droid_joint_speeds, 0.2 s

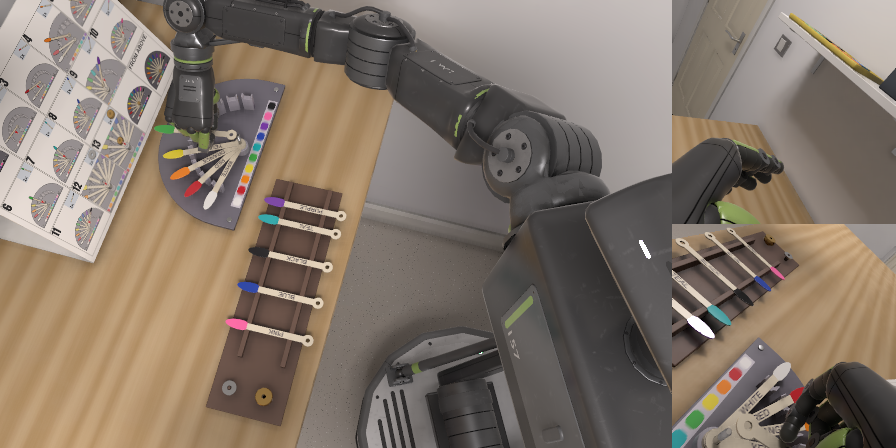R joints 35 58 -18 49 94 -93 -97, 430 -527 62, -1 0 -100, 32 95 -1, 0, tips 17 35 106, 19 56 107, 7 45 63, -10 42 56, -22 42 51. L joints 62 41 -43 139 22 -98 136, 491 130 412, 70 -62 -35, -65 -76 3, 96, tips 15 12 123, 21 -106 124, 4 -106 125, -13 -107 122, -28 -104 102. Torso joints 472. Base. Camera 309 59 1035, -6 -37 -93, -98 18 -1

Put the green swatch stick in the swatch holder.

[-0.14, 0.04, 0.05, 0.04, 0.06, 0.02, -0.07, 1.00, 0.000, 0.000, 0.000, 0.000, 0.000, 0.000, 0.000, 0.000, 0.000, 0.000, 0.000, 0.000, 0.000, 0.000, 0.000, 0.00, 0.00, 0.00, 0.00, 0.00, 0.00, 0.00, 0.00, 0.000, 0.000, 0.000, 0.000, 0.000, 0.000, 0.000, 0.000, 0.000, 0.000, 0.000, 0.000, 0.000, 0.000, 0.000, 0.000, 0.000, 0.000, 0.00]
